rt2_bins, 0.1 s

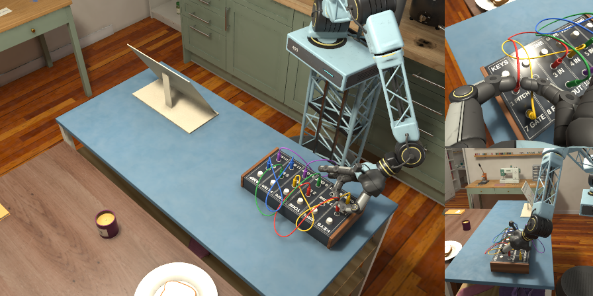R 501 582 122, 67 -26 -69, -37 -93 0, 6, tips 0 -17 158, 30 125 157, 0 12 160, -30 125 157. Base. Camera 1332 1197 1325, -38 -60 -70, -84 54 0

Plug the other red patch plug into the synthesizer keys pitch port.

0 128 128 127 128 128 128 255 128 127 128 128 128 128 128 127 128 128 128 128 128 128 128
